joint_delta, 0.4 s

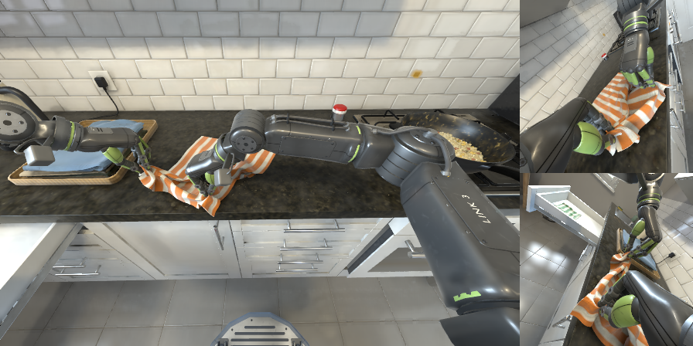R joints 90 13 -86 97 85 -54 7, 413 141 977, 3 6 -100, 19 98 7, 0, tips 13 40 124, 22 48 125, 2 49 125, -12 47 121, -28 49 109. L joints 75 80 -62 108 109 -59 -23, 457 308 1025, 12 -13 -98, -67 72 -17, 0, tips 15 -37 125, 22 -51 126, 2 -51 126, -12 -47 122, -28 -50 110. Torso joints 384. Base. Head 0 45. Camera 104 3 1355, 71 0 -71, 0 -100 0

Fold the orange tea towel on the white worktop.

R517521509517495501542500t506533483i497480490m503491495r500500500l501500500 L499500500500500501499500t504461480i497523489m502511494r500500500l500500500 E500500
